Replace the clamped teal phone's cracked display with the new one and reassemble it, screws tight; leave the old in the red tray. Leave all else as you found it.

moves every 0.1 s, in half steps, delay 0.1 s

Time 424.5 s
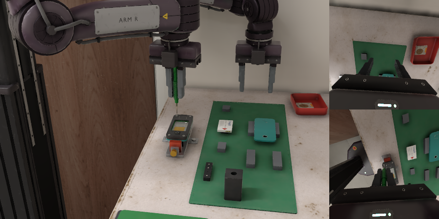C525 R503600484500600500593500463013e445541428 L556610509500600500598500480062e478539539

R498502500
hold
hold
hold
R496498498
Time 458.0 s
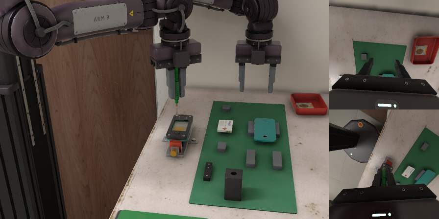C525 R503601484500600500584501555013e437541424 L556610509500600500598500480062e478538539

R498500498502382500500
R498500498500384500500
R498498500500384500500
R498498500500382500500
R498500500500382500500
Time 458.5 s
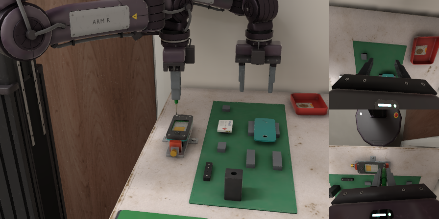C525 R503601484500600500486500599013e436541423 L556610509500600500598500480062e478538539

R498500500502384500500
R498498498502386500500
R496502498500400500500
R498504498500422500500
R498502500500456500500
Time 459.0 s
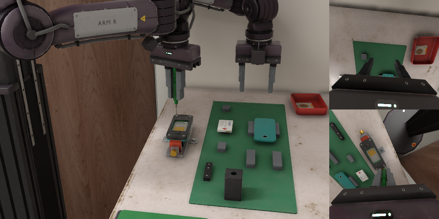C525 R503601484500600500410500544013e437541424 L556610509500600500598500480062e478538539

R498500500500486500500
hold
hold
R498496498
R498492498
R498498498
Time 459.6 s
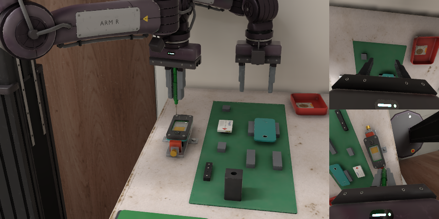C525 R503601484500600500408500538013e437541425 L556610509500600500598500480062e478538539

R498506498
hold
hold
R498496500500498498500
R500492500
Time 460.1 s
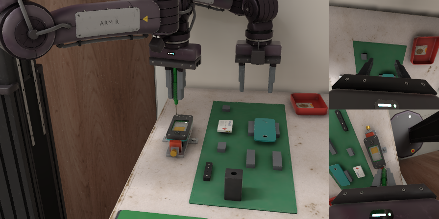C525 R503601484500600500407500538013e438541424 L556610509500600500598500480062e478538539

R500498498
R498504498
R496504498
hold
hold
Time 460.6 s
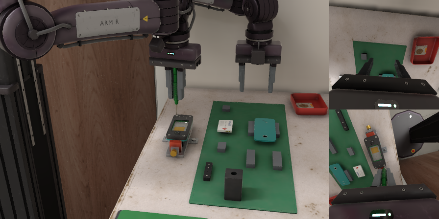C525 R503601484500600500407500537013e438541424 L556610509500600500598500480062e478538539

R498502498500550500500
R498502498500600500500
R498502498500618500500
R498502498500620500500
R496504498500618500500
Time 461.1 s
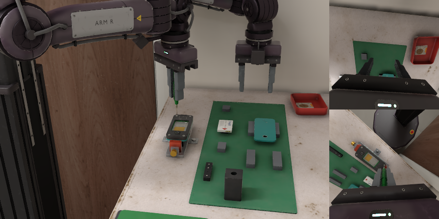C525 R503601484500600500464500593013e436541423 L556610509500600500598500480062e478538539

R496504498500620500500
R496506498500620500500
R496506498500618500500
R496508496500618500500
R496508496500620500500
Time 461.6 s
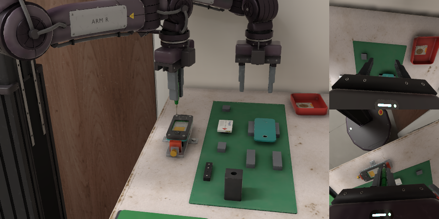C525 R503601484500600500568500573013e437541424 L556610509500600500598500480062e478538539

R496508496500620500500
R496508498500620500500
R496508498500620500500
R496508498500620500500
R496508498502620500500e500498526
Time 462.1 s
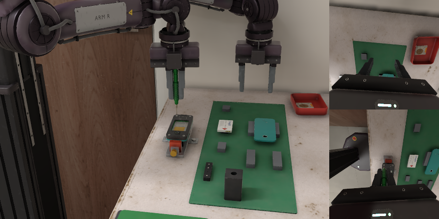C525 R503601484500600500595500470013e440541428 L556610509500600500598500480062e478538539

R496508498502620500500
R496508498500620500500
R496508498500610502500e496494534
R496508498500570502500e492498520
hold
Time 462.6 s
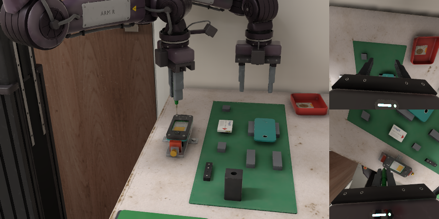C525 R503601484500600500529500404013e441540434 L556610509500600500598500480062e478538539

R494508496500504500500
hold
hold
R496504498
R496498496500496500500
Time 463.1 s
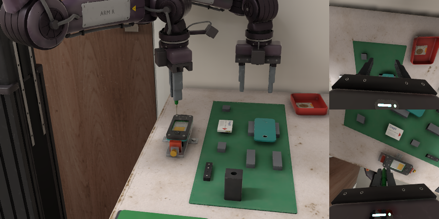C525 R503601484500600500527500404013e441540434 L556610509500600500598500480062e478538539

R500490484500472500500
R506482470500444500500
R514486450500420500500
R520494432500402500500
R522498420502394500500
